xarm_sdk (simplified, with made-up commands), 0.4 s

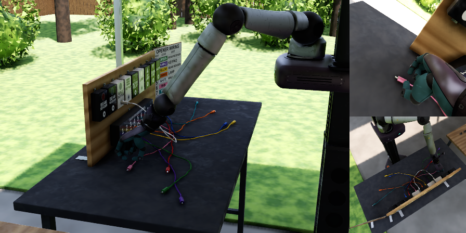R 615 333 27, 0 18 -98, 100 1 0, 8, tips 18 31 107, 18 64 108, 6 43 74, -10 41 66, -21 39 60. Base. Camera 82 1642 645, 26 -92 -31, -96 -27 0
arm.set_servo_cartesian([614.6, 333.3, 26.7, -179.9, -10.1, 90.4])
arm.set_gripper_position(69)
arm.move_thumb(17.7, 30.6, 106.5)
arm.move_index(17.8, 63.5, 107.9)
arm.move_middle(6.3, 43.4, 73.8)
arm.move_ring(-9.6, 40.7, 66.1)
arm.move_little(-20.9, 38.9, 59.6)
base.move(0.0, 0.0, 0.0)

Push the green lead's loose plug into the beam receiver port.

arm.set_servo_cartesian([614.0, 334.2, 2.5, -179.8, -10.0, 92.0])
arm.set_gripper_position(96)
arm.move_thumb(17.7, 28.6, 106.5)
arm.move_index(17.9, 65.5, 107.9)
arm.move_middle(6.2, 43.5, 74.0)
arm.move_ring(-9.6, 40.6, 66.2)
arm.move_little(-20.6, 39.0, 59.7)
